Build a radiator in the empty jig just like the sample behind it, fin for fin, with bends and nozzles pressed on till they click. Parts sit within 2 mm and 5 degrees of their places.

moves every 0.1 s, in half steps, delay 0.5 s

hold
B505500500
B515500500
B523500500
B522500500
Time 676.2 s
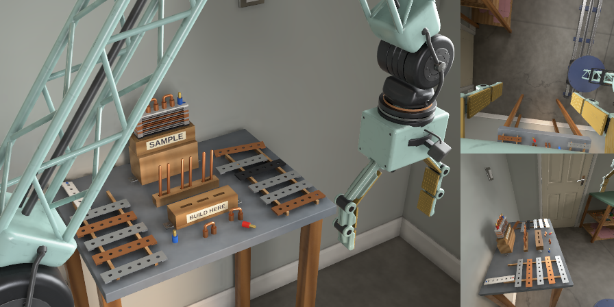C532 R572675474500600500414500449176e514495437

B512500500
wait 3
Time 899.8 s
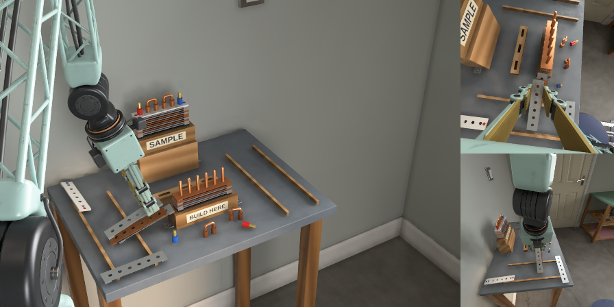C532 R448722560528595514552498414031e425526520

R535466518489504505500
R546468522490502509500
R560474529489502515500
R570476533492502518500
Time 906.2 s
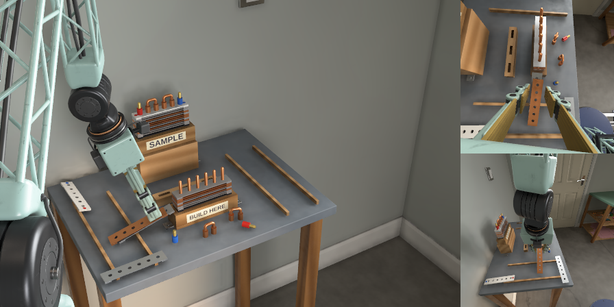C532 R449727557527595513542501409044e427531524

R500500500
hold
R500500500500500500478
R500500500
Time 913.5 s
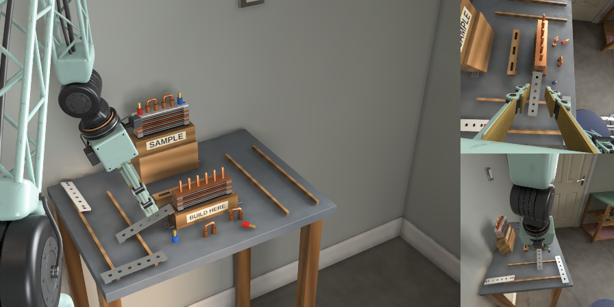C532 R446723556529595515545501411045e423528521

hold
hold
R501510504498500500500
R501522506498498500500
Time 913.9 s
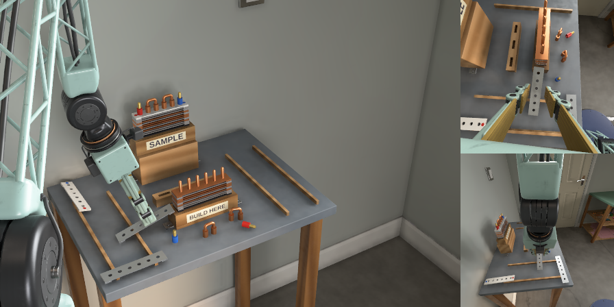C532 R445728555526595517545503411045e424531524

R503526505499498502500
R503520503
R502512501
R502508501
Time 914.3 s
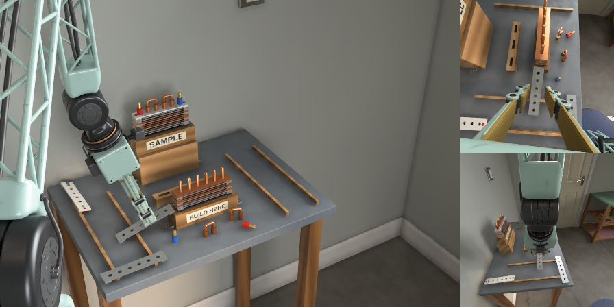C532 R445728555526595516545503411045e425531524

hold
R500500500500500500500
hold
R500500500500500500478
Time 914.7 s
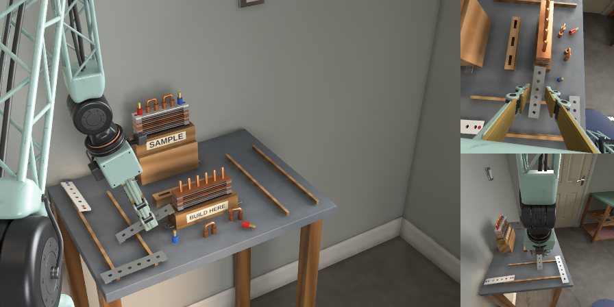C532 R446733556525596516546503411045e426535527

hold
hold
hold
R500498500
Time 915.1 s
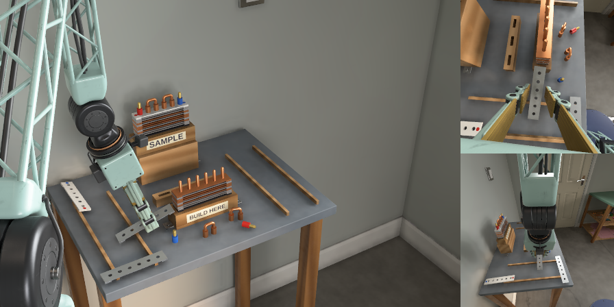C532 R446733556525596516546503411045e426536527

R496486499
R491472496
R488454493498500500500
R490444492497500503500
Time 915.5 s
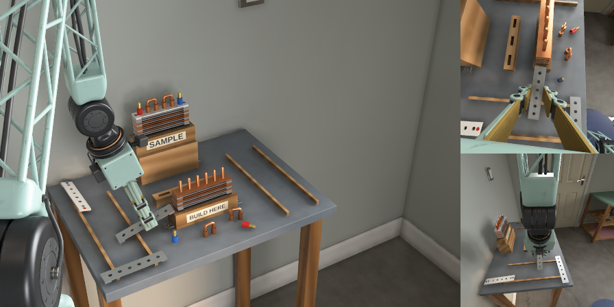C532 R446733556525596516546503411031e426536527

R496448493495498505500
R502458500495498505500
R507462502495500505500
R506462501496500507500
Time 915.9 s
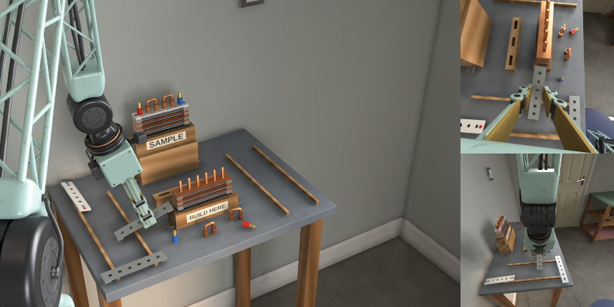C532 R445729556524596516546503411031e425530523

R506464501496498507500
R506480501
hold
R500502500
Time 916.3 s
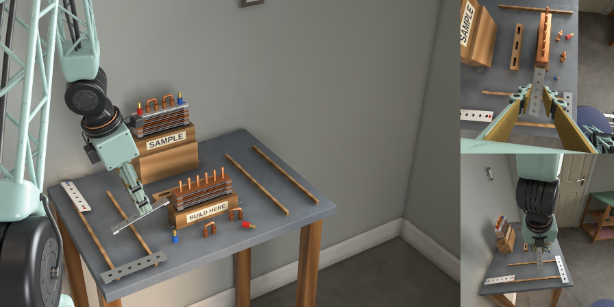C532 R444718555522597514547502412026e427521516

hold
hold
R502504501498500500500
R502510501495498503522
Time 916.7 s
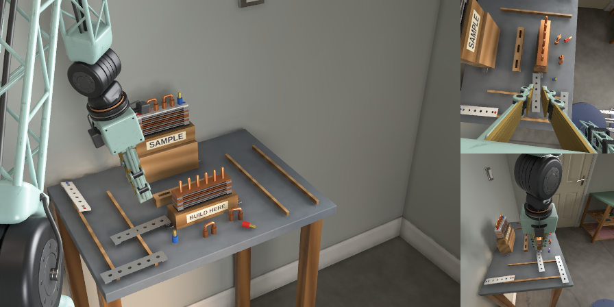C532 R445712555518598512548502412023e430516512

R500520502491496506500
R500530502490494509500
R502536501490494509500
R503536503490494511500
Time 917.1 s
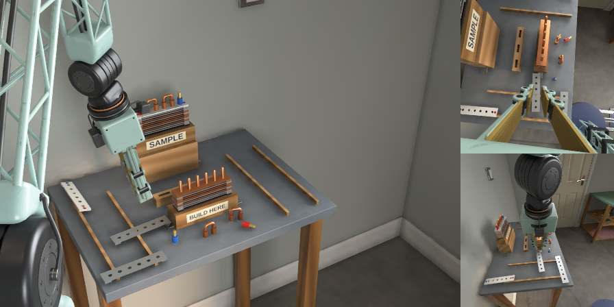C532 R445712555518598512548502412023e430517512

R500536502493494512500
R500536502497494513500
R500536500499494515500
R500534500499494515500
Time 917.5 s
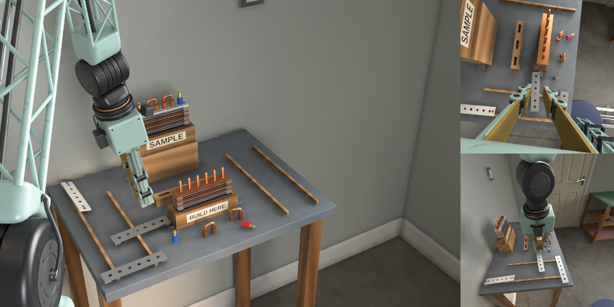C532 R446717556513599505550498414044e434522517

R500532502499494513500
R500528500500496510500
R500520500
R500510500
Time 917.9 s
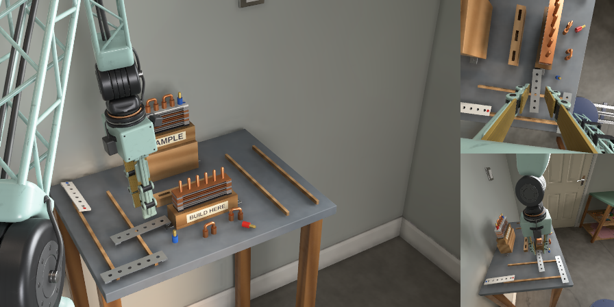C532 R446725556505600501554498416045e440529522

R500504500
hold
hold
hold
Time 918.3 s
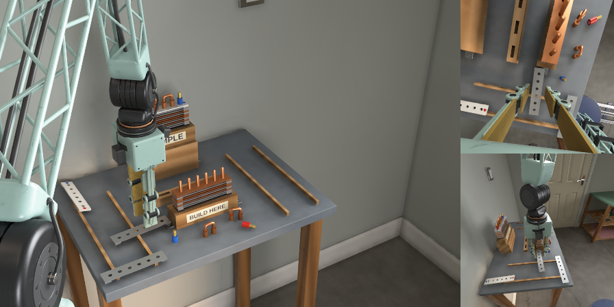C532 R446732557498600500557501418045e445534525

R500508498
R500518498
R500522500
R500518500
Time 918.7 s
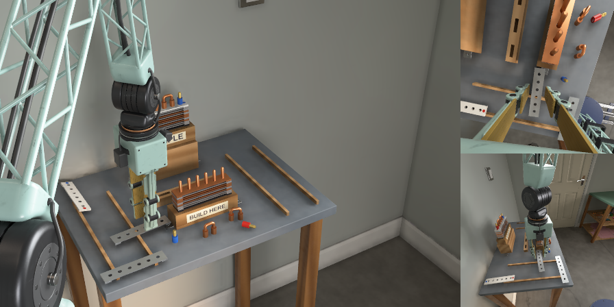C532 R446733557497600500557502418045e445534525

R500512500
R500508500
hold
R500500500
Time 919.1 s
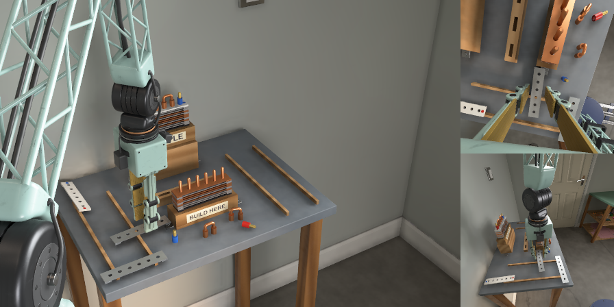C532 R446735556497600500557502418045e445537527

hold
R500500500500500498478
hold
hold
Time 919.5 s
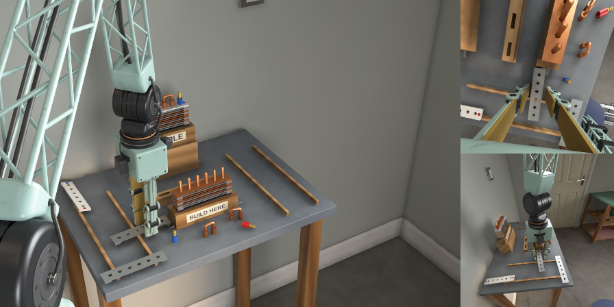C532 R446738556497600500557502418045e445538528

hold
hold
hold
R498492499
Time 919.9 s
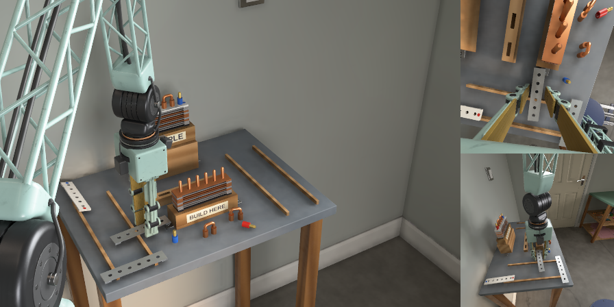C532 R446738557498600500557501418034e445538528

R495478497
R493458496
R490438494
R495420495498502500500
R504406501498504500500
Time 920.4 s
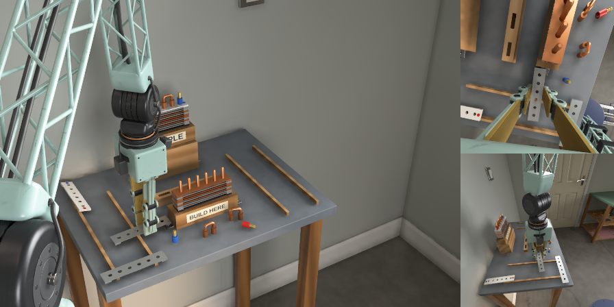C532 R446737556498600500557501418031e445538528

R523406509498504500500
R546414522498504499500
R568432533498506499500
R583450544
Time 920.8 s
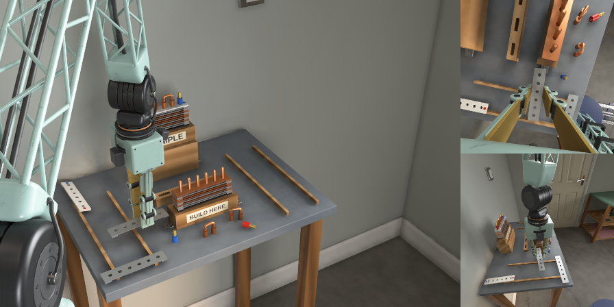C532 R444727555498600501557502418031e442527520

R590468548498504499500
R595482551500506498500
R595494551
R590506550501502496500
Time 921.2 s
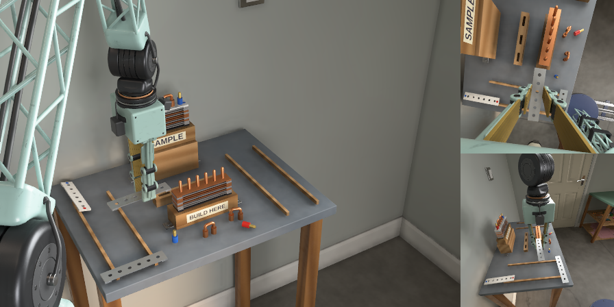C532 R451707558499600501554502416031e447514509

R574514542
R550522527
R526522514
R510516506
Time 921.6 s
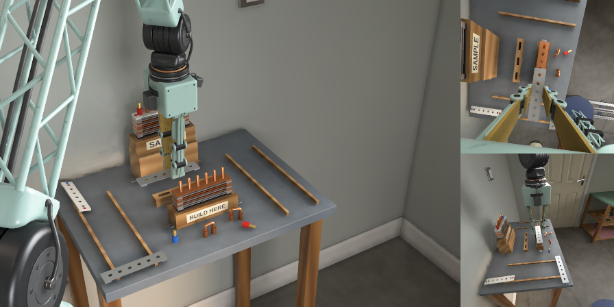C532 R470701569498600499551500414031e459517509

R500510500
hold
R500502500
hold
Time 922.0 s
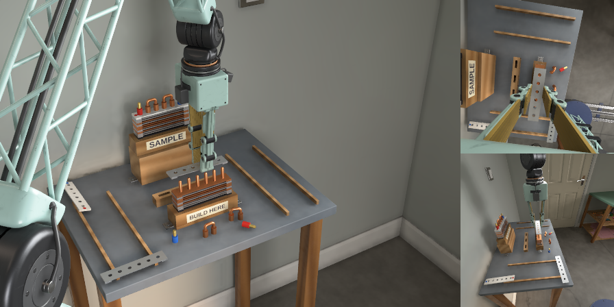C532 R484704576499600499551500414031e466523512

hold
R500510502500500498500
R500522502501500496500
R500534502
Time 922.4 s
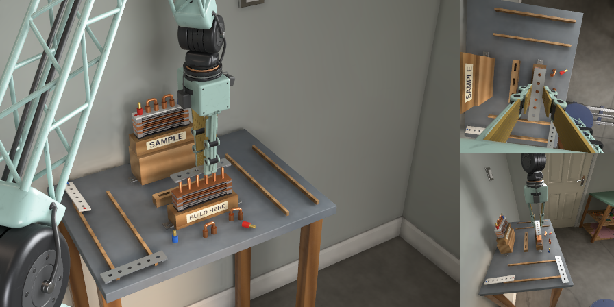C532 R484706576500600500551500414031e465523513

R500534500
R500534500
R500530498
R500516498
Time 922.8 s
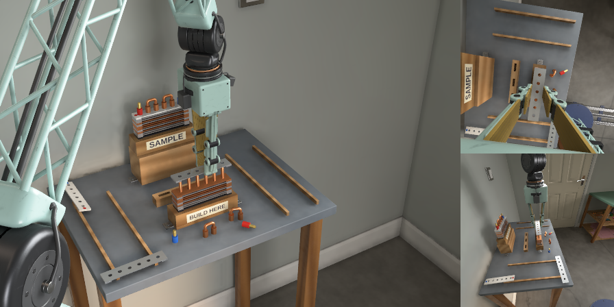C532 R484707577501600500551499414031e465525514

hold
hold
R500502500500500500513
hold
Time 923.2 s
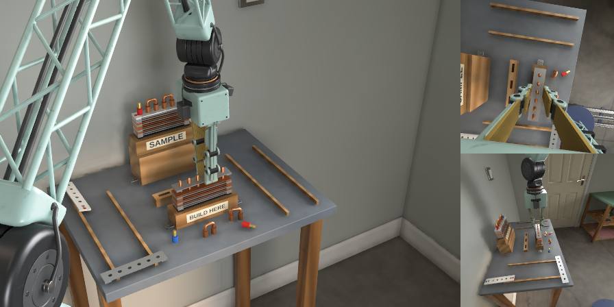C532 R484715577502600500551499414031e466530518

hold
R500500500
hold
hold
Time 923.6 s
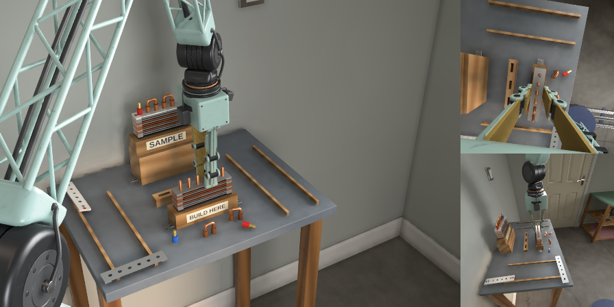C532 R484716576502600500551499414031e466530518

R500492500
R500476500
R496454491
R488438474
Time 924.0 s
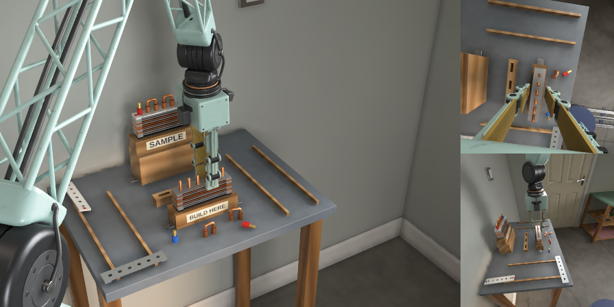C532 R484716576502600500551499414044e466530518

R474444451
R459468425
R450494411
R445512408
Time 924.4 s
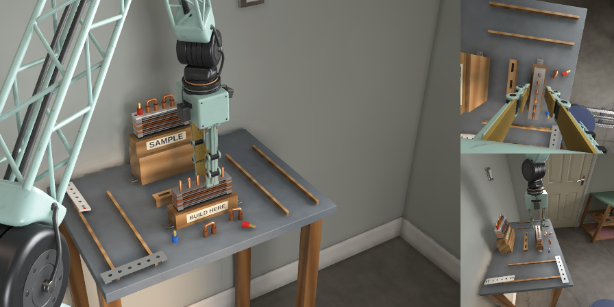C532 R484711576502600500551499414044e465526515

R444524413497498503500
R442532415
R441534418
R438540420
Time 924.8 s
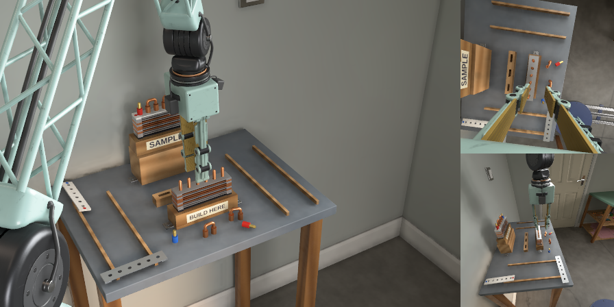C532 R476703561502600502551500414044e460515506

R439546424
R439550428497500503500
R441556434
R445564441
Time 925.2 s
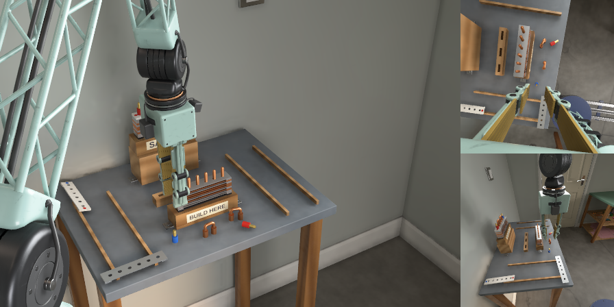C532 R463709543501600502552501414044e454513506

R459562456
R475552475498500500500
R489534490
R498518499
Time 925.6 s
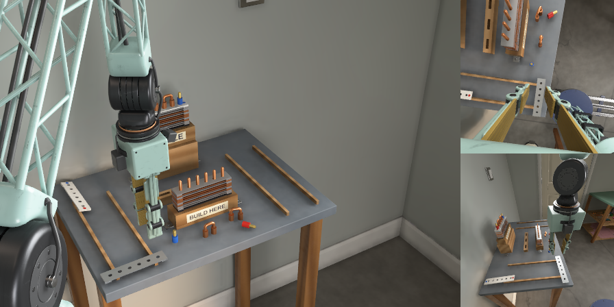C532 R450720527500600501552501414044e447518512

R500508500
hold
hold
hold
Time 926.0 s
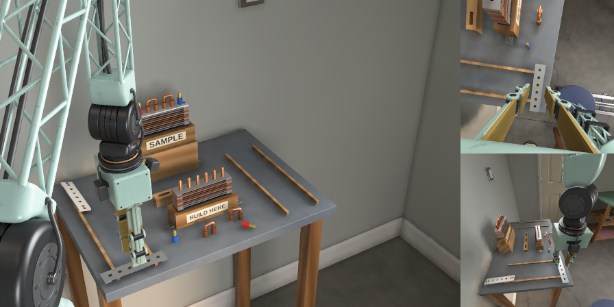C532 R444731521501600500552500414044e443529522

R500510500
R502518500
R502522501
R500518500
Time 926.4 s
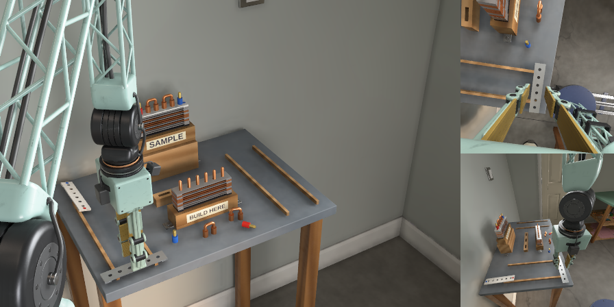C532 R444732521500600500552500414044e444530522

R500512500
R500508500
hold
hold
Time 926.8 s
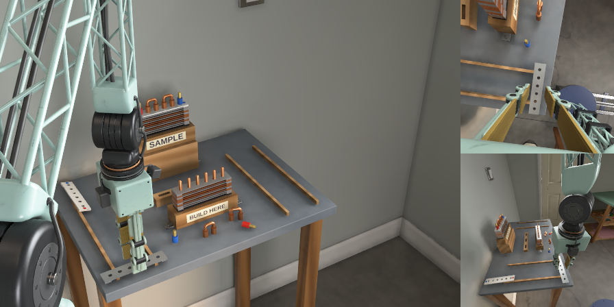C532 R444736521500600500552500414044e445533525

hold
R500500500500500500478
hold
hold
